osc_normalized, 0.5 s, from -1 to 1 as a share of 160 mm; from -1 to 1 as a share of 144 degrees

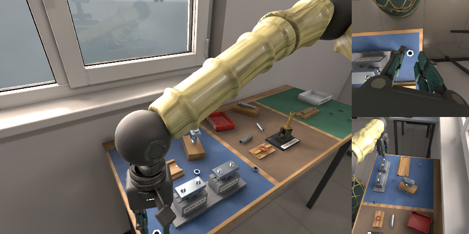R 467 191 61, -1 0 -100, 19 98 -1, 32. Camera 238 228 465, 80 -31 -51, -36 -93 -1

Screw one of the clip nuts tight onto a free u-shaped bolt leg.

[-0.008, -0.005, -0.139, 0.000, 0.000, 0.000, 0.43]
